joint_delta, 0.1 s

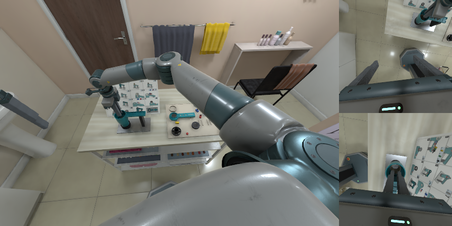R joints 86 -1 -102 64 -89 77 -5, 667 86 1001, 0 0 -100, 94 -33 0, 11. L joints -26 131 33 123 121 -71 49, 463 330 1275, 0 0 -100, 0 -100 0, 128. Torso joints 863. Base. Head -24 52. Camera 125 -28 1581, 56 -25 -79, -40 -91 0

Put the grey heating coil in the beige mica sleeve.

R525545504578506510543540 L500501500500500500500500 B500500500
